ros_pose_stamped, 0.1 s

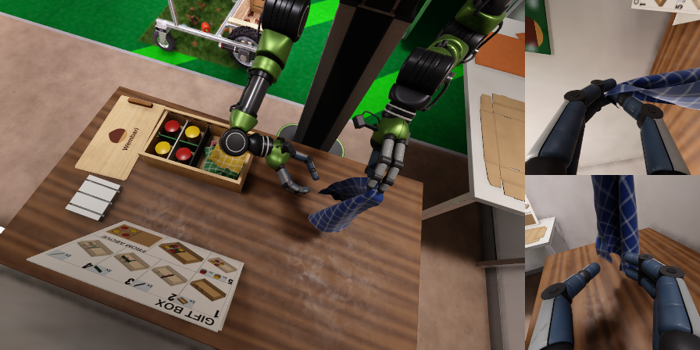R 546 -31 210, 32 91 -28, 94 -34 0, 34, tips 0 -26 146, 12 25 147, -12 25 147. L 585 77 385, 98 0 -21, -21 -8 -97, 0, tips 0 3 145, 12 -3 148, -12 -5 147. Base. Camera 845 -106 813, -41 -8 -91, -34 94 7
right_pose: {position: {x: 0.5459, y: -0.0314, z: 0.2096}, orientation: {x: -0.653, y: -0.460, z: -0.492, w: 0.347}}
right_gripper: {position: 0.0341}
right_thumb: {thumb_x: 0.0000, thumb_y: -0.0263, thumb_z: 0.1457}
right_index: {index_x: 0.0115, index_y: 0.0248, index_z: 0.1468}
right_middle: {middle_x: -0.0115, middle_y: 0.0249, middle_z: 0.1466}
left_pose: {position: {x: 0.5847, y: 0.0770, z: 0.3849}, orientation: {x: -0.571, y: 0.526, z: -0.464, w: 0.425}}
left_gripper: {position: 0.0000}
left_thumb: {thumb_x: 0.0000, thumb_y: 0.0028, thumb_z: 0.1452}
left_index: {index_x: 0.0115, index_y: -0.0032, index_z: 0.1478}
left_middle: {middle_x: -0.0115, middle_y: -0.0048, middle_z: 0.1466}
base: {forward: 0.0000, left: 0.0000, turn_left: 0.000}

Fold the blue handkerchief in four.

right_pose: {position: {x: 0.5467, y: -0.0260, z: 0.2082}, orientation: {x: -0.650, y: -0.464, z: -0.489, w: 0.350}}
right_gripper: {position: 0.0342}
right_thumb: {thumb_x: 0.0000, thumb_y: -0.0264, thumb_z: 0.1457}
right_index: {index_x: 0.0115, index_y: 0.0249, index_z: 0.1467}
right_middle: {middle_x: -0.0115, middle_y: 0.0250, middle_z: 0.1465}
left_pose: {position: {x: 0.5847, y: 0.0770, z: 0.3850}, orientation: {x: -0.572, y: 0.526, z: -0.464, w: 0.425}}
left_thumb: {thumb_x: 0.0000, thumb_y: -0.0202, thumb_z: 0.1312}
left_index: {index_x: 0.0115, index_y: 0.0175, index_z: 0.1361}
left_middle: {middle_x: -0.0115, middle_y: 0.0139, middle_z: 0.1361}
